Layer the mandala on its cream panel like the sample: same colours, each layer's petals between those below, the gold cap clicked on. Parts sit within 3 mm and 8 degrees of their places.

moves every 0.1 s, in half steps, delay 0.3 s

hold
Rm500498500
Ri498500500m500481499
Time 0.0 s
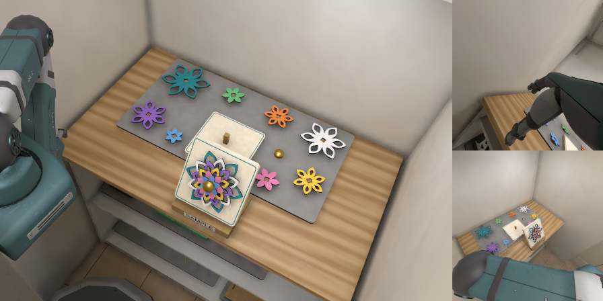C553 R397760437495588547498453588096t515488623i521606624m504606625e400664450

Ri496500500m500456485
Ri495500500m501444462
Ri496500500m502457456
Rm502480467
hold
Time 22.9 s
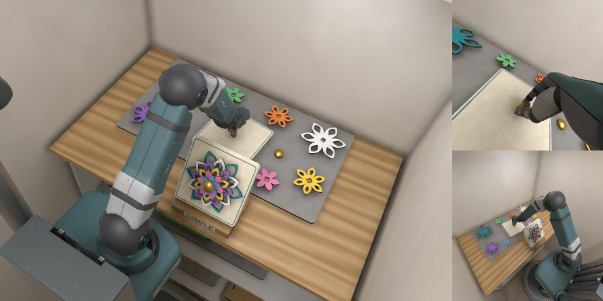C553 R527783485490599511568499574002t514534624i516558625m506545563e488661411

Rt504519493i503483493
Rt499500500i500499500
Rt500498500i500502500
Rt500496500i499504500
R500500500t501490499i500510499m500500502
Rt502477499i500524499m500497504
Rt501470499i499531499m500499504
Rt500467500i500535499m500499508
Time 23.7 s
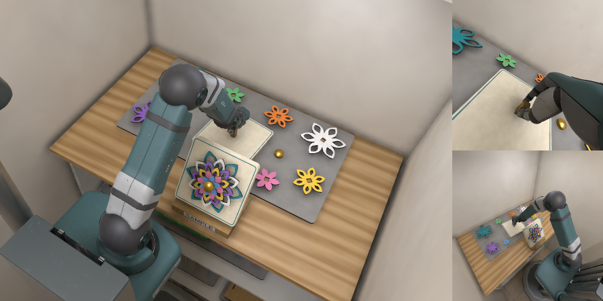C553 R527783485490599511568499574007t514532625i515561626m506545563e488660411

Rt500476499
Rt500485499m500500506
hold
hold
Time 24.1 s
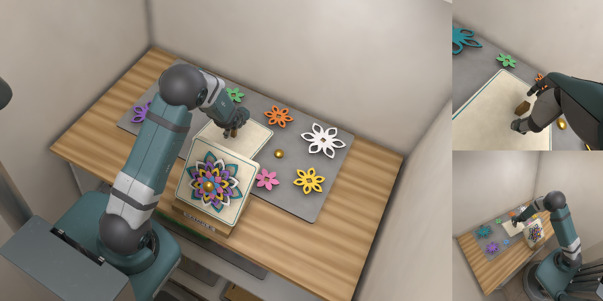C553 R527783485490599511568499574042t515508624i515587625m506543567e488660411

hold
hold
hold
hold
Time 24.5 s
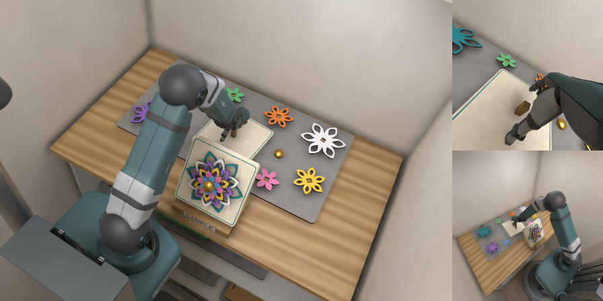C553 R527783485490599511568499574070t515488623i515604624m506543574e488660411

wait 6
R500490500
R500476500
R493462512499496499500
R481458532497488497500
R467468556495480494500
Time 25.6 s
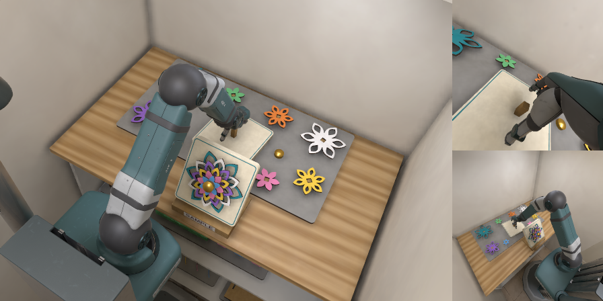C553 R527782485490599511568499574071t515488623i515604624m506543574e488660411

R455484575493472493500
R449498586493468490500
R446504589496468490500
R443504589496468490500
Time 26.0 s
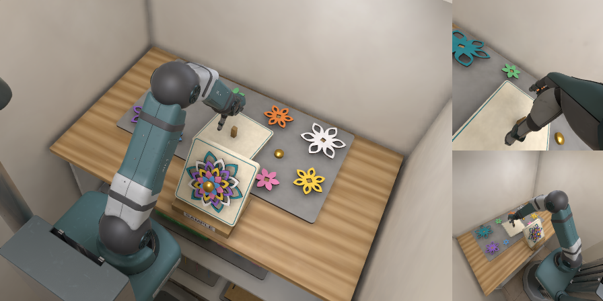C553 R522774493492599507559499581071t515488623i515604624m506543574e484658410

R442504590496468490500
R442506590498470489500
R443506589498470489500
R445504587498472489500
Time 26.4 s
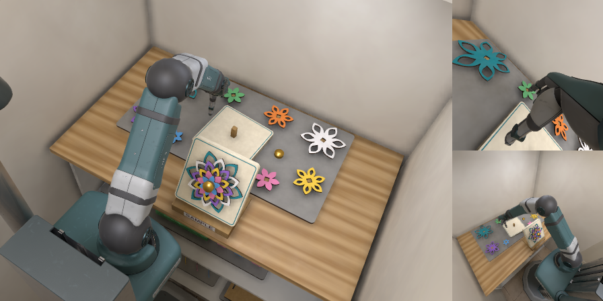C553 R511775511499600501538499592071t515488623i515604624m506543574e481664419

R445504587500472489500
R446508586500474489500
R449512580500474489500
R454516571502478490500
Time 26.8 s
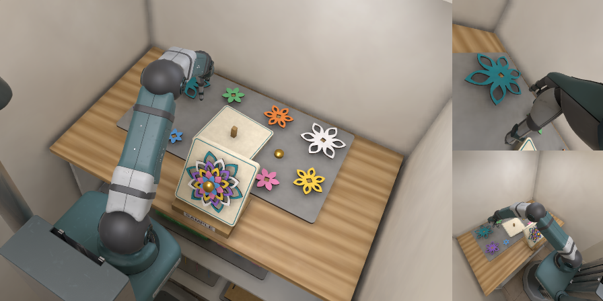C553 R500776530507600499517500599071t515488623i515604624m506543574e476674429

R460520560502482493500
R469526546500486494500
R482532528502492496500
R491530514
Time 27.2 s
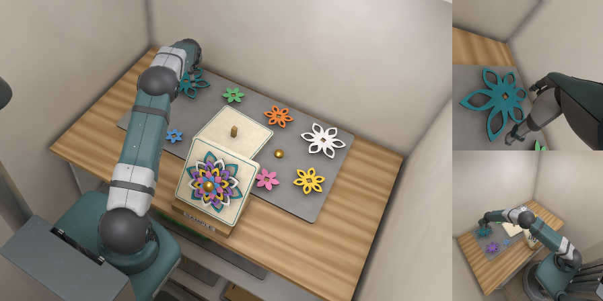C553 R490779547515599501499499600071t515488623i515604624m506543574e472687438

R496522504
R499512501
hold
hold
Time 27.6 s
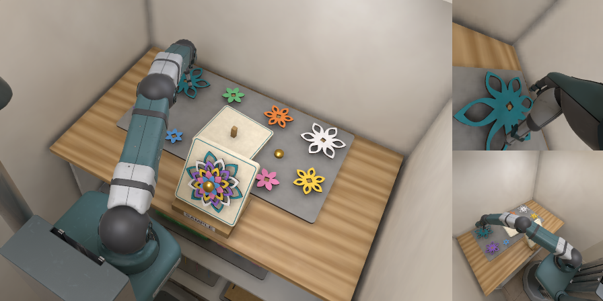C553 R487785552517598502494499600071t515488623i515604624m506543574e470698442

hold
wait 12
R500516500
R500532500
R500536500
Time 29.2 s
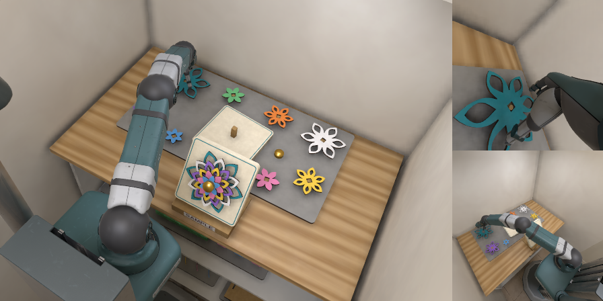C553 R487786552517598502494499600071t515488623i515604624m506543574e470699443

R501530499
R501518499501506504500
R503506497500514511500
R504500499501520516500
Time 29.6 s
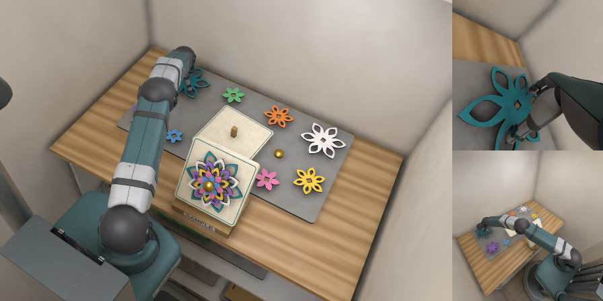C553 R487792552517598502494499600071t515488623i515604624m506543574e470702443

R503498497499522517500
R503498497501518513500
R501498499501510507500
R500500500500500500500
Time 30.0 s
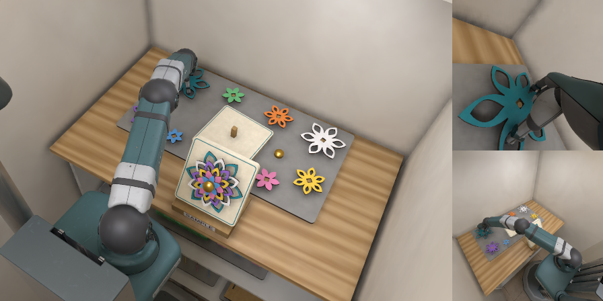C553 R487794552509600501505498600071t515488623i515604624m506543574e471704444

R499498501499494496500
R499498501499494496500
hold
hold
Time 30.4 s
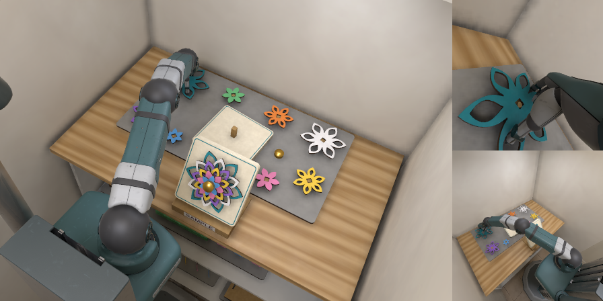C553 R487794552506600501510499599071t515488623i515604624m506543574e471703444

hold
Rt500508501i500495501
Rt500510501
Ri500494501
Rt500507500i500501499
Rt500504501
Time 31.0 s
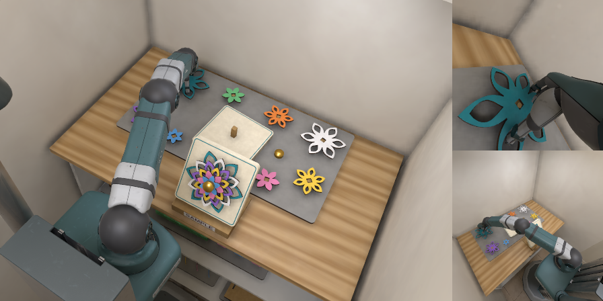C553 R487793552507600500508499600069t515489623i515603625m506543574e471703444

Rt500508501i500498500m500500498
Rt501511502i500493501m500500497
Rt501512502
Rt501512501m500500497
R500488500m500500497
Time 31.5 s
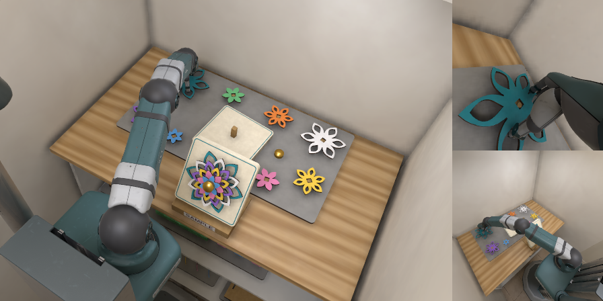C553 R487793552507600500508499600059t515496624i515597626m506543574e471703444

R500472500m500500497
R501448499m500500497
R504430493
R515426478500502500500m500500497
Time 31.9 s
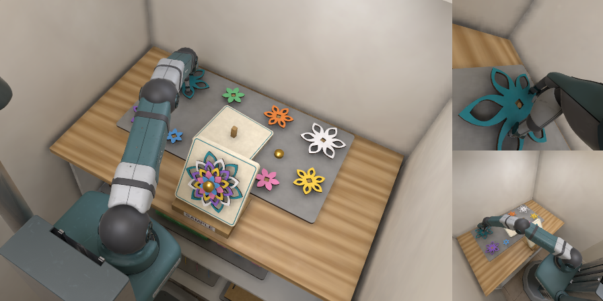C553 R487793552507600500508499600056t515498624i515594627m506544570e471703444

R528434457500504500500
R542456433499506499500m500500497
R554480417499508499500
R559496408499510499500
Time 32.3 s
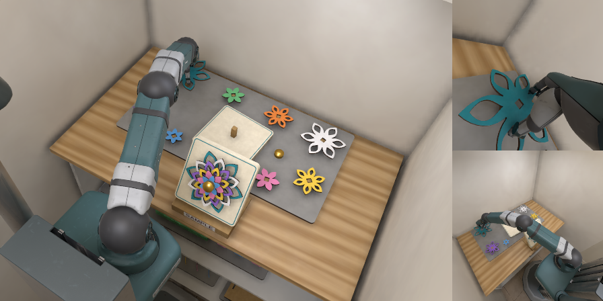C553 R488780550507600500509499600055t515498624i515594627m507544567e471693440

R561500407497512500500m500501498
R562500406497512500500
R562500406496512498500
R561500407496512498500
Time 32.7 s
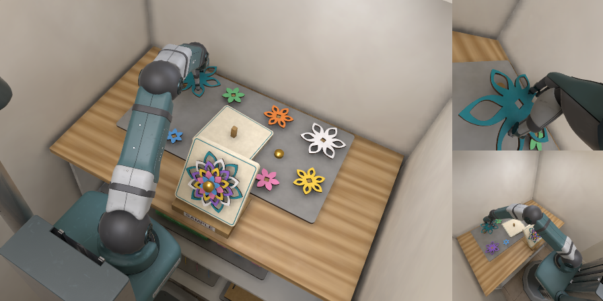C553 R499774533508600500515499599055t515498624i515594627m507544564e475676431

R561500407499512499500
R562500409499514499500
R561500410497514500500
R553502420497512500500
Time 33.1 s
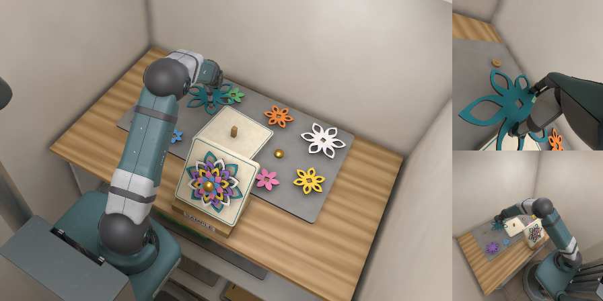C553 R511774513509600498524500597056t515498624i515594627m507545562e479666421

R547502431497512500500
R540502443497510500500
R533504453499508499500
R522508471
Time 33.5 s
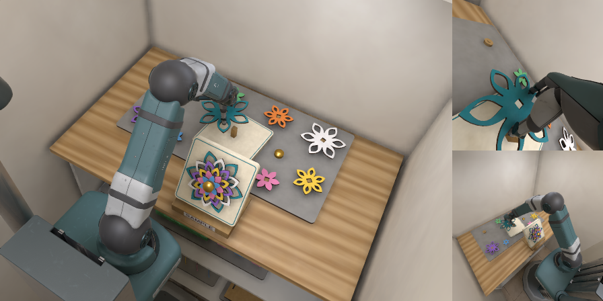C553 R523774495509599496533501594056t515498624i515594627m507545562e483659413

R513510485499502499500
R504508493
hold
hold
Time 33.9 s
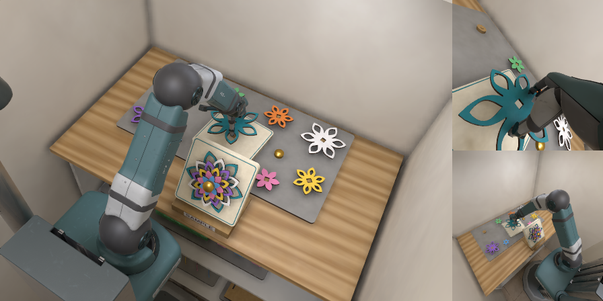C553 R530775485510599495539501592056t515498624i515594627m507545562e486657409

hold
hold
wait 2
R501506501
R503514500503502500500
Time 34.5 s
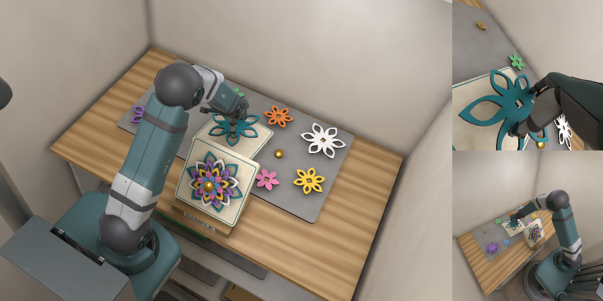C553 R530776484510599494539501592056t515498624i515594627m507545562e486658409

R503516500
R500514500
R500516500
R500520500
R500526500t499512502
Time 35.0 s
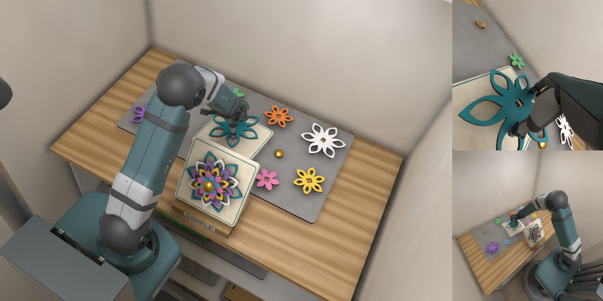C553 R531779484510599495540500592056t515498624i515594627m507545562e487659410

R500532500
R500532500
R500526500t501512501
R500514500
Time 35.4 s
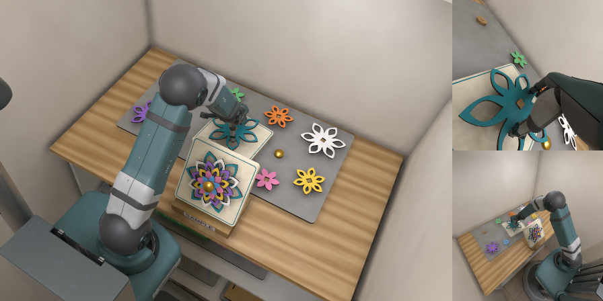C553 R530783484510599495540500592056t514498624i515594627m507545562e488661412

R500506500
hold
hold
Rt501508501i500497501
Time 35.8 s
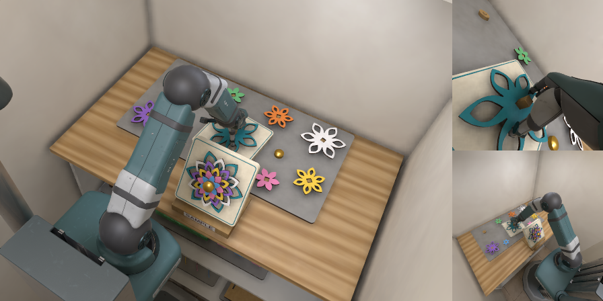C553 R530788484510599495540500592056t514498625i515594627m507545562e490664415

Rt500503500i500499500
Rt500499500i500501500
Rt500497500i500503499
hold
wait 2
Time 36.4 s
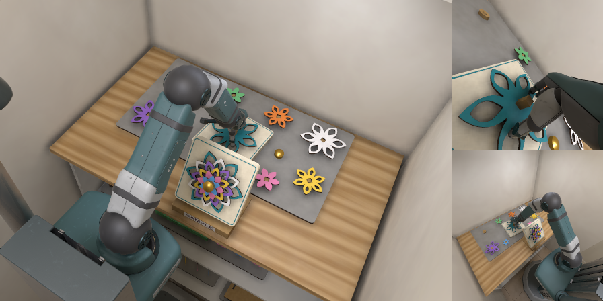C553 R530789484510599495540500592058t514497624i515594627m507545562e490664415

Ri500504499
Ri500505499
Ri500505499
Ri500505499
Ri500504499
hold
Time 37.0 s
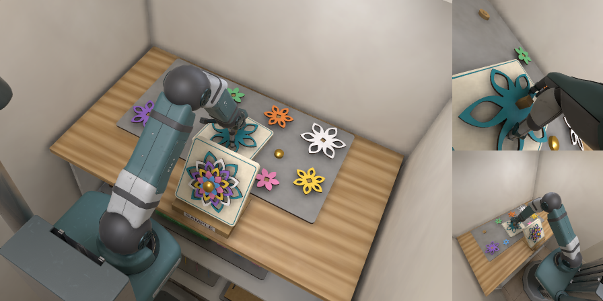C553 R530789484510599495540500592060t514495624i515596627m507545562e490664415

Rt501500501
Ri501500500
hold
Ri501499500
Rt501501500i500499500
